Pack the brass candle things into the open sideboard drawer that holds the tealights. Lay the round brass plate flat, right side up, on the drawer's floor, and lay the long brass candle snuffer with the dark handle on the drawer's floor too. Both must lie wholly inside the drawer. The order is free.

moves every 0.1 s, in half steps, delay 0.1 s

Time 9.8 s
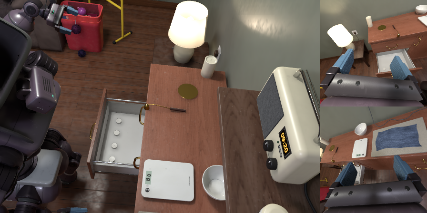C554 R468713293583552520511521403094e372741242 L421713519594533493480536409094e322760497

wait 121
L500500500523508499500
L500500500550518497500
L502500499574526496500e542544528
L503500501588532494500
L501500502597536495500
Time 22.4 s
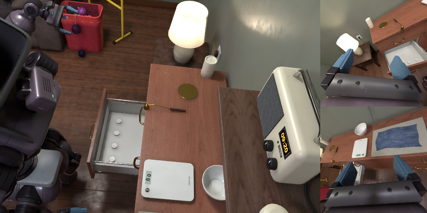C554 R468713293583552520511521403094e372740242 L421713519594533493471571436094e330768502

L500500500602536495500e557542535
L500500500601536494500
L502500499601536494500e563538533
L502500499602536495500
L500500500602536495500e560528530
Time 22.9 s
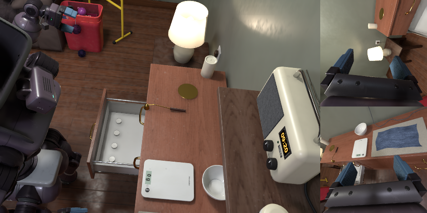C554 R468713293583552520511521403094e372741242 L421713519594533493470593522094e343777509

L500500500593534495500
L504500500580530496460e554518526
L523510497553524498460
L546520496530518501460
L567530494525518503500
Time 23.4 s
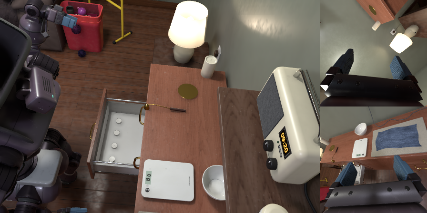C554 R468713293583552520511521403094e372741242 L425715519594533491492547588094e360784516

L581536493526522505500e556518516
L588540493528524504460e562518516
L588540493529526503470e557514513
L587538491529524503500e552510511
L587538491528524504500e550506512
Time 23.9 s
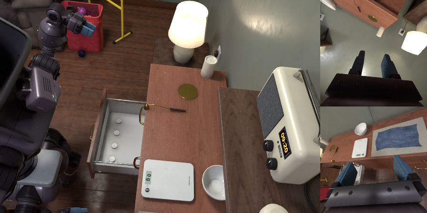C554 R468713293583552520511521403094e372741242 L445724517590539481509525596037e373787519

L587540491528524504500e548504513
L588540488529524501500e546500514
L589536485530522501500e545496516
L587536486530522501500e545492516
L588536484529524501500e548490517
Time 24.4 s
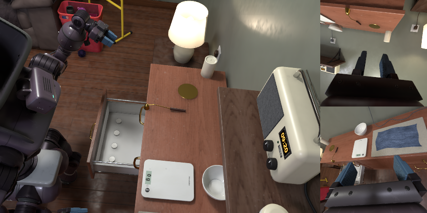C554 R468713293583552520511521403094e372741242 L472735514584548473533495594036e389787523

L590536483529524501500
L591534480530522499500
L591534478530522499500
L592534478530522499500e556480516
L592532478531522496500e562480514
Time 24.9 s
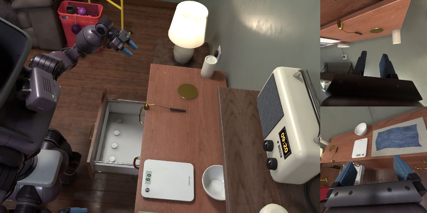C554 R468713293583552520511521403094e372741242 L494744509578555470551472581036e400783528

L593530473531522496500e562476514
L595532472529522497500e564472513
L594530471529522497500e567470510
L594530471530522494500e571470506
L595528468530522494500e574470500
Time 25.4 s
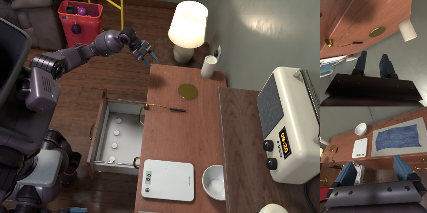C554 R468713293583552520510521403094e372740242 L520752501573562470565450557036e418776531

L597530467530522494500e578472494
L597528467530522494500e579472487
L595530468528522495500e579476481
L593528469528522495500e578480475
L592532471530522494500e576484469
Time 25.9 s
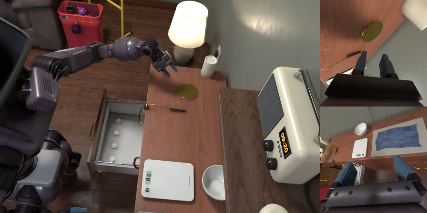C554 R468713293583552520510521403094e372741242 L548761491570566474571433522036e444768527

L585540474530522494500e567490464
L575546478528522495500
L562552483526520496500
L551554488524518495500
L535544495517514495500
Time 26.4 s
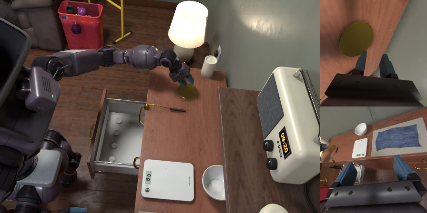C554 R468713293583552520510521403094e371740242 L567771485568570478570429492036e457766519

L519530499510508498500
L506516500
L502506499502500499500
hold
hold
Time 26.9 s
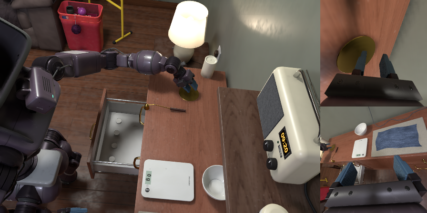C554 R468713293583552520511521403094e371740242 L573778485568570480567429480036e460766516

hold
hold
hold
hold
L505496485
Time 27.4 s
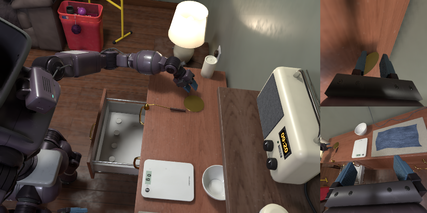C554 R468713293583552520511521403094e371740242 L573778485568570480567429480036e460767516

L511494468500502500500
L521492444
L526494431500502500500
L523496439500502500500
L516500459
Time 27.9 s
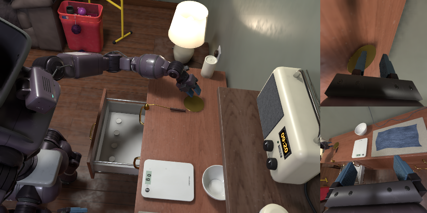C554 R468713293583552520511521403094e372740242 L577777472568570479567429479036e467767509

L507500480
hold
L500500500
hold
L500502500
L501504497
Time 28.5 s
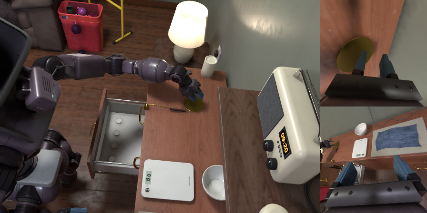C554 R468713293583552520510521403094e371740242 L579777468568570478567429479036e468767507

L502506495
L503508492
L503508492
L503508492
L502508495
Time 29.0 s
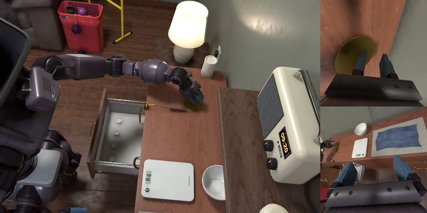C554 R468713293583552520511521403094e372740242 L579779466568570478567429479036e469768505

L501510497
L500512500
L500512500
L500510500
L500500500
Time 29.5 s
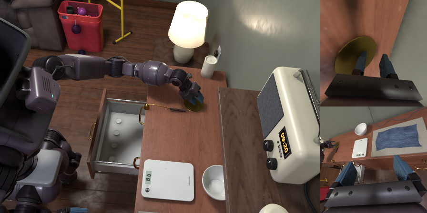C554 R467713293583552520511521403094e371740242 L579781466568570478567428479035e469769505

hold
hold
hold
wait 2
L500504500
L496506502
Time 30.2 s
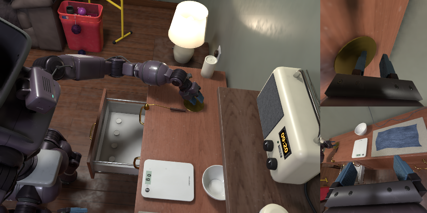C554 R468713293583552520511521403094e371740242 L579781466568570478567429479035e469769505

L477508518
L452508537
L431508548
L418508548
L407508547
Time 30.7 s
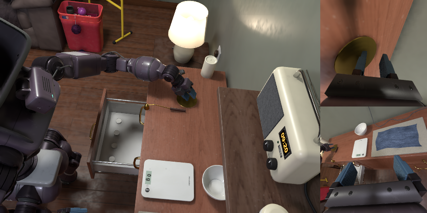C554 R468713293583552521511521403094e371740242 L566781475569569478566428479035e456770517

L401508542e409498563
L396508536e405496558
L394508530e403492552
L396508525e404488545
L403508522e409488537
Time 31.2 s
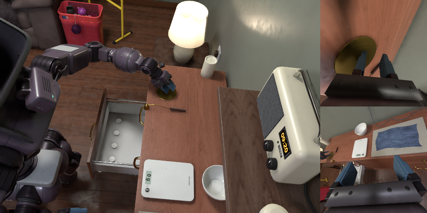C554 R468713293583552521511521403094e372740242 L541781483569569478566428479035e436768530

L414506516e419492529
L429504511e433492521
L457494507
L484484502
L500486500
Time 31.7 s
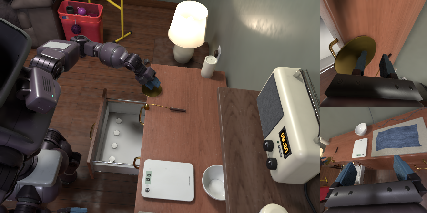C554 R468713293583552520511521403094e372741242 L523779487568570479566428478036e417765538

hold
hold
L498500501498500501500
hold
L500500500500500500500
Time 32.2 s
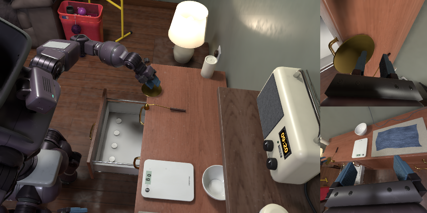C554 R468713293583552520511521403094e372740242 L523778487568570478567429479036e417764538

L498502501
L487500501500498494500
L475498502496496484500
L460496501495494476500
L449496501494492468500e407558473
L442496502492492464500e397566460
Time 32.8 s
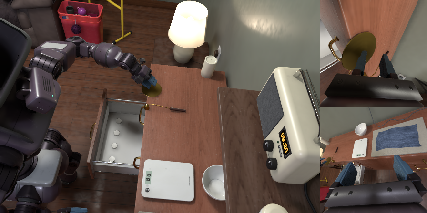C554 R468713293583552520511521403094e372740242 L516778487578560479557420483036e403773535

L443496504492492464500e395564450
L452502504492490464500
L462512502494490464500
L474526500495492465500
L486534502493492466500
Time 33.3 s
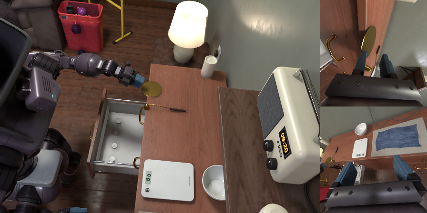C554 R468713293583552520511521403094e372740242 L503779488594529483528404493036e378789519

L500534500494492468500
L512528497493492473500
L528518495495494478500
L537510496498496484500
L535504496498498490500
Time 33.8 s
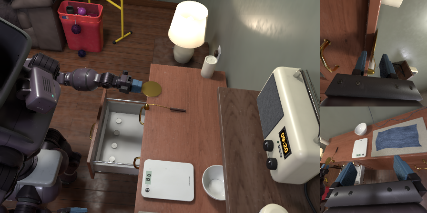C554 R468713293583552520511521403094e372740242 L505786488599505488505400499036e374800505

L525502498
L513500499
L504500500500500500500
hold
L500500500500500500464
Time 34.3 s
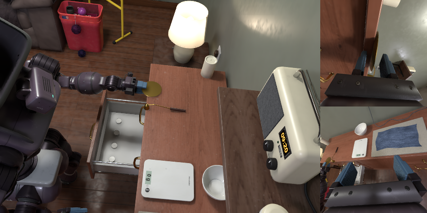C554 R468713293583552520511521403094e372741242 L511786488599500489500400500036e380803502

hold
hold
hold
hold
hold
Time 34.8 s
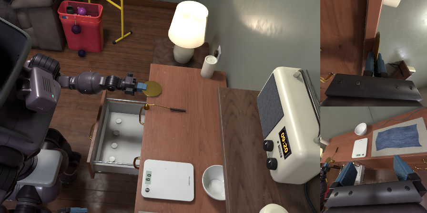C554 R468713293583552520511521403094e372741242 L511786488599500489500400500006e380803502

L500498500
L502486499
L504472500
L508466499
L508468499
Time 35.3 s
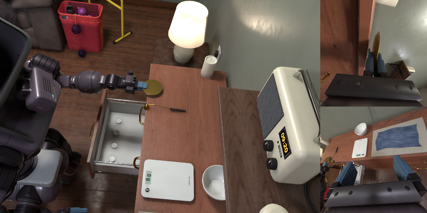C554 R468713293583552520511521403094e372741242 L512782488599500489500400500006e381803503

L504478500
hold
hold
hold
L486502502
L466502501500502500500e463490500
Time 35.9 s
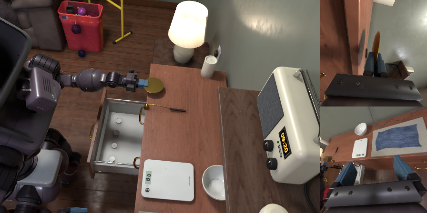C554 R468713293583552520511521403094e372741242 L512779488599500489500400500006e384802504

L438506501503508503500
L415514502506514509500
L402522503510522513500
L400528499511528517500
L411540493512530519500
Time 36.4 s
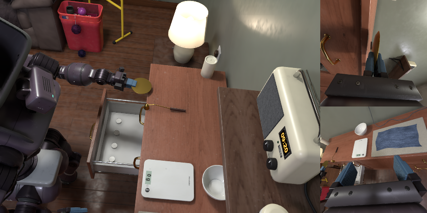C554 R468713293583552520511521403094e372740242 L494782488598507479506400495006e364786516

L426552487512530519500
L449568480514530518500
L469580472514530518500
L488592464512530519500
L499600460513530521500
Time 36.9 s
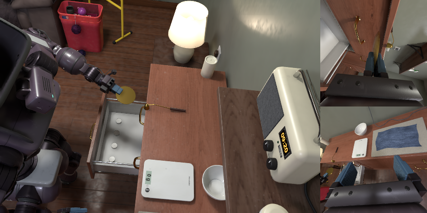C554 R468713293583552520511521403094e372740242 L477800483583529453521405477006e367753538

L504604457515530520500
L505604459514530518500
L506600461511528517500
L508596462511526517500
L512592465511524517500
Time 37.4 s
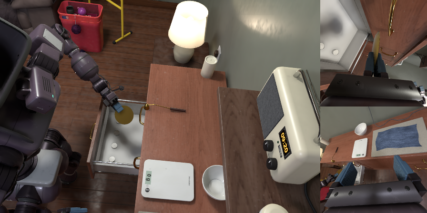C554 R468713293583552520511521403094e372740242 L478826472564546439527412461006e391755543

L512590467510522515500
L517592467510520513500
L520594464509518511500
L524596464508516510500e591548459
L527596465506514509500e584552451
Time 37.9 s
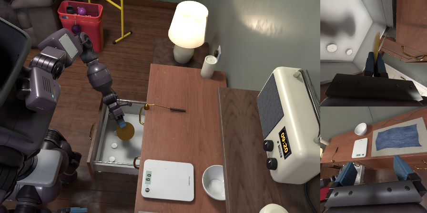C554 R468713293583552520510521403094e372740242 L482852463545560433529420448006e421763538

L532594468506512509500e578552442
L537592468505510507500
L536584470504508505500
L533574474503504503500
L527552482503502501500
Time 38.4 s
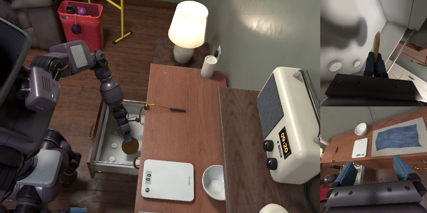C554 R468713293583552520510521403094e371740242 L492880453533565432528424441006e443780518

L517532489
L509516494
hold
hold
hold
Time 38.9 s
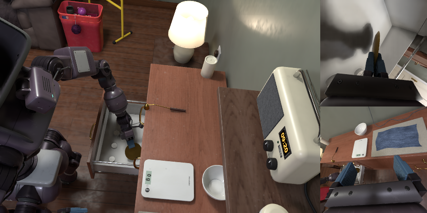C554 R468713293583552520511521403094e371740242 L496886451532566432528425440006e445784514

hold
L500504500
L500508500
L500510500
L501510502
L500510500
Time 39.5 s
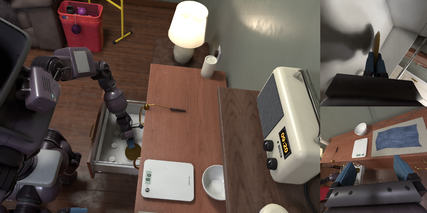C554 R468713293583552520511521403094e371740242 L496888451533566432528425440006e445785513

L500510500
L500510500
L500510500
L498498501
hold
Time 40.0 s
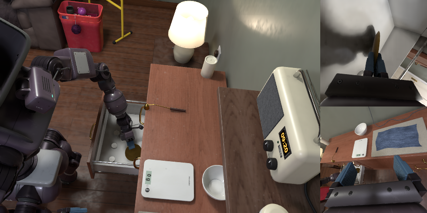C554 R468713293583552520511521403094e371740242 L495890451533565432528424441006e444787511

L502498499
hold
hold
hold
L500500500500500500523
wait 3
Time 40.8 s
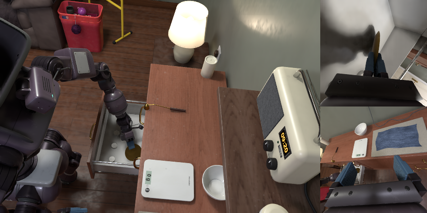C554 R468713293583552520511521403094e371740242 L496890451533566432528425440011e445786511

hold
hold
hold
L501506497
L502512495
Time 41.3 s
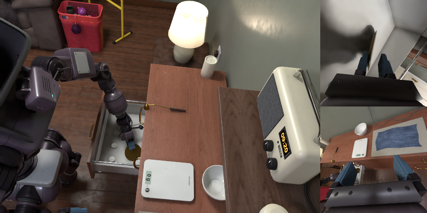C554 R468713293583552520511521403094e371740242 L496890451533566432528425440029e445786511

L499520498
L497524503
L498524505
L499520503
L499516503
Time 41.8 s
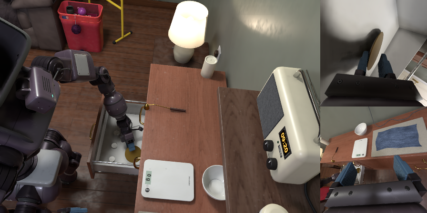C554 R468713293583552520511521403094e371740242 L496896451533566432528425440029e444791506

L498510505
L496504510
L490502519
L489500526
L487498527
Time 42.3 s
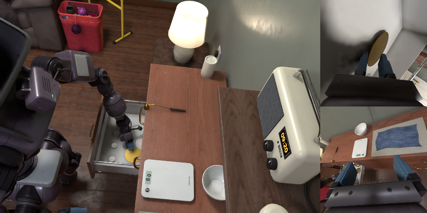C554 R468713293583552520511521403094e371740242 L494897454533566432528425440029e443791506

L487496527
L486496525
L493496516
hold
hold
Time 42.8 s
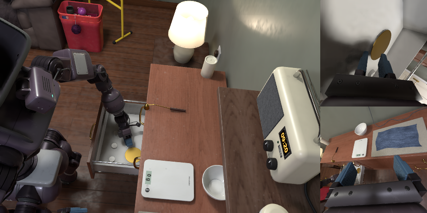C554 R468713293583552520511521403094e371740242 L491896460533566432528425440029e440790510

L497498499500500500508
L494486500
L486470502502500499500
L477444503509502494500
L470422501518504491500
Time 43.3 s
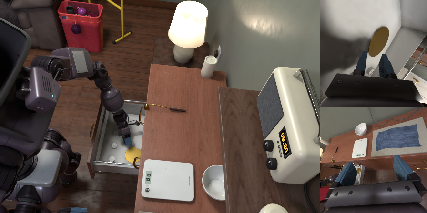C554 R468713293583552520511521403094e371740242 L489892460533567433528426439037e439787514

L468406500527504487500
L468402500530504484500
L472400501529506482500
L478400500528506484500
L487400501523504487500e485438536
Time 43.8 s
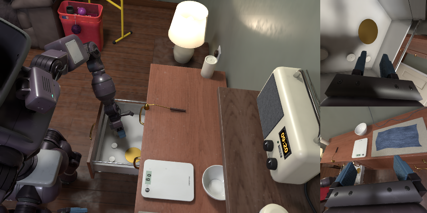C554 R468713293583552520511521403094e371740242 L480863460541578453514443419037e428766534

L496398500517502489500e495436530
L506398498514502492500e511430526
L516398498509502496500e522424521
L523398499506502498500
L528396499
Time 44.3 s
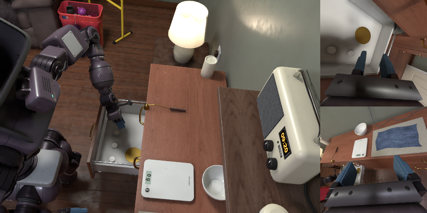C554 R468713293583552520511521403094e371740242 L481837460545580461509452413037e430751540

L530394499
L530396499502500499500
L530396499
L529396497
L530396499502500499500
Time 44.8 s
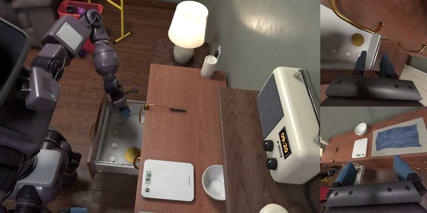C554 R468713293583552520511521403094e371740242 L489808460546580462508454412037e435726542

L530396499
L532398498502500499500
L533402497503500497500
L542412498505502496500
L552424496509502494500
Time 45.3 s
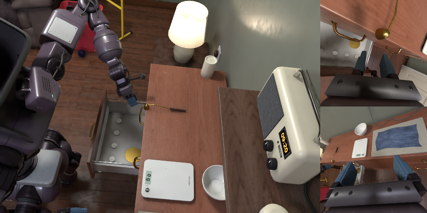C554 R468713293583552520511521403094e371740242 L499778459548580465507456410037e434704541

L563438496512502493500
L573450494516504491500
L586466493521504489500
L594478492525504488500
L603488493526504485500
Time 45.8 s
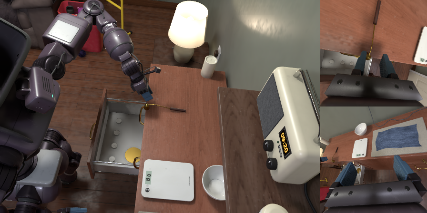C554 R468713293583552520510521403094e371740242 L520766457554581477500472404037e445715538

L609496492528504484500e579560461
L608506491528504484500
L604512490526504485500
L589524492521502487500
L573532494515502490500
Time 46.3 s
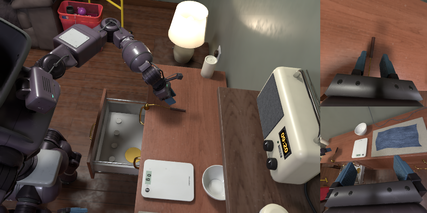C554 R468713293583552520510521403094e371740242 L547767454563577493495495400037e465730526

L548530496509502494500
L527522498505500496500
L511512500
hold
L500502500
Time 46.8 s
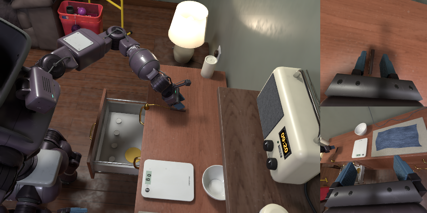C554 R468713293583552520511521403094e371740242 L555772454565576496494500400037e469734521

hold
L500504500
L500514500
L502526499500498500500
L502538499
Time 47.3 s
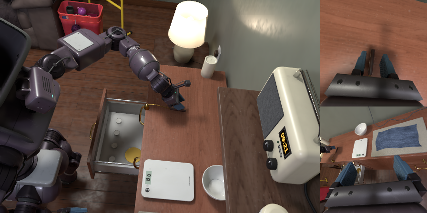C554 R468713293583552520511521403094e371740242 L555775453566575497495500400037e469736521

L500542500
L498534501
L500522500
L499510498
hold
